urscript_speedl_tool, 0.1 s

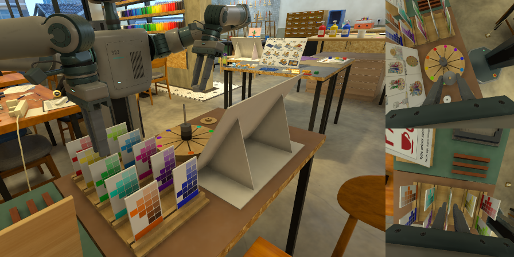R -240 263 468, -1 100 0, -71 -1 71, 21. L 10 219 851, -29 93 -22, -61 -1 79, 40. Base. Camera 431, -2 43 90, 100 6 0

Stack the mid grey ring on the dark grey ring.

speedl(in_tool([0.000, 0.000, 0.000, 0.00, 0.00, 0.00]), a=5) # right
rq_move(213) # right
speedl(in_tool([0.175, -0.062, 0.071, 0.00, 0.00, 0.00]), a=5) # left
rq_move(195) # left
set_base([0.000, 0.000, 0.00])
